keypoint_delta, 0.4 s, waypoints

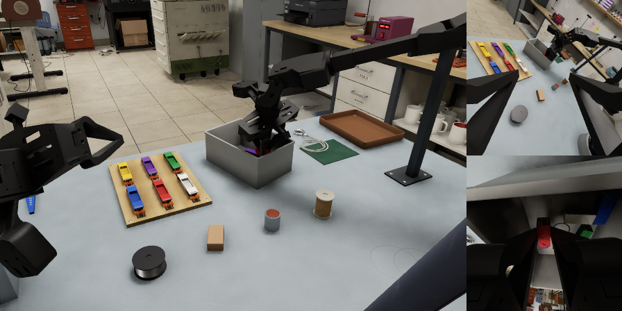R 72 378 713, -9 95 31, -77 14 -62, 15. L -172 205 385, 49 31 82, 83 -47 -31, 66. Camera 428, 0 49 87, 100 0 0

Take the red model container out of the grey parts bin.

R499443500491500496499498501 L500500500499500500499500500
